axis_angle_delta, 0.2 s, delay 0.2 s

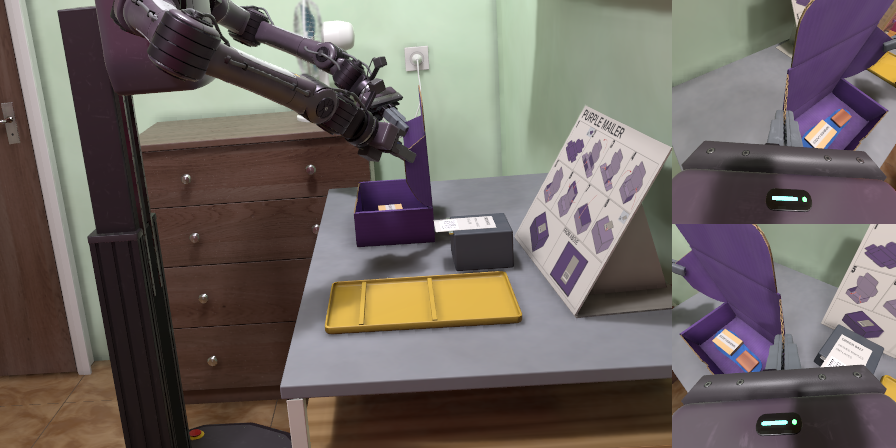R 540 -129 196, 62 54 -57, 67 -74 3, 2. L 543 189 195, 61 -55 -57, -68 -74 -2, 2. Base. Camera 524 -1803 567, -8 95 -29, 99 6 -9

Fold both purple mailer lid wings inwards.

right position: -1.2 1.6 -0.3; rotation: 0.07 -0.14 -0.99 16.7; gripper: 0.0
left position: -1.3 -1.5 -0.4; rotation: -0.08 -0.12 0.99 16.3; gripper: 0.0
base: 0.0 0.0 0.0
